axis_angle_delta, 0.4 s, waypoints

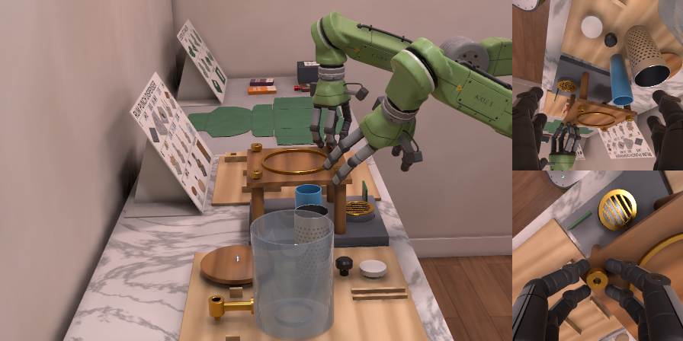R 605 -65 175, 0 1 -100, 41 91 1, 17, tips 18 -17 147, 18 17 146, -18 17 147, -18 -17 147. L 513 274 242, 33 -47 -82, 82 57 0, 126, tips 18 74 146, 18 -74 147, -18 -74 147, -18 74 146. Base. Camera 483 1518 697, 18 -92 -35, -98 -17 -4

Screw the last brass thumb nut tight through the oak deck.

right position: 0.0 0.0 0.0; rotation: 0.00 -0.01 1.00 54.7; gripper: 1.8; thumb: 0.0 0.0 0.0; index: 0.0 0.0 0.0; middle: 0.0 0.1 0.0; ring: 0.0 0.0 0.0
left position: 0.0 0.0 0.0; thumb: 0.0 -0.1 0.1; index: 0.0 0.0 0.0; middle: 0.0 0.0 0.0; ring: 0.0 0.0 0.0
base: 0.0 0.0 0.0
